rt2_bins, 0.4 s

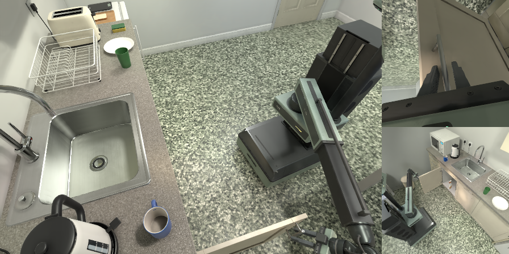R 542 590 444, 41 -60 -69, 83 56 0, 30. Camera 1006 592 1473, -21 -58 -79, -92 38 -4

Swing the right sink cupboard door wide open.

0 122 137 129 128 129 127 186
